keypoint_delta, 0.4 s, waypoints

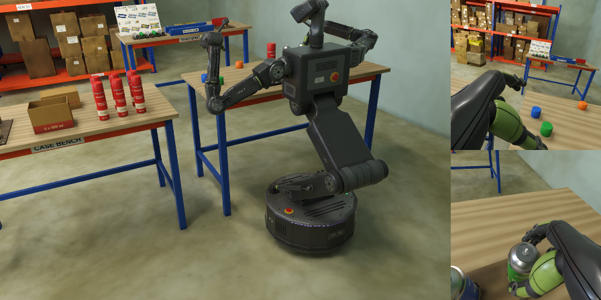R 459 534 2363, -44 89 14, 33 1 94, 68, tips 15 5 125, 24 88 125, 6 88 125, -10 40 62, -22 39 56. L -77 378 1905, 30 57 77, 75 36 -56, 96, tips 15 12 123, 23 -106 124, 6 -106 125, -10 -40 66, -21 -39 59. Base. Camera 1472, -3 46 89, 100 6 0

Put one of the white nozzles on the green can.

R506478498498499496501500504t500500500i500500500m500500500r500500503l500501502 L500500500t500500500i500500500m500500500l500500500
